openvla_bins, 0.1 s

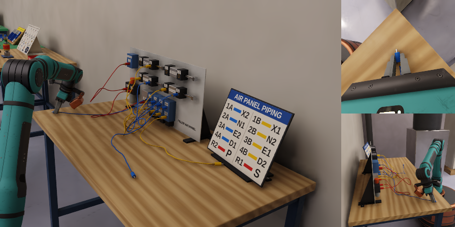R -610 -16 1812, -47 85 25, -8 -32 94, 13. Base. Camera 617, 5 -95 -32

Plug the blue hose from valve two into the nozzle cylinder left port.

127 122 124 128 126 128 1 128 128 128
